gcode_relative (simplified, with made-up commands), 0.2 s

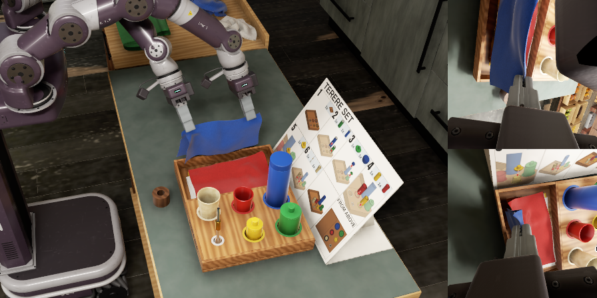R 631 -269 186, 24 -32 -92, 2 -94 33, 2. L 455 -276 183, 23 -53 -82, 2 -84 54, 2. Base. Camera 232 -1383 1158, 20 70 -68, 96 -26 2

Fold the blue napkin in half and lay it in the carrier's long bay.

T1 G91 G1 X0.2 Y-0.9 Z-0.1 A0.0 B0.0 C0.0 S0.0
T2 G91 G1 X0.0 Y0.0 Z0.0 A0.0 B0.0 C0.0 S0.4
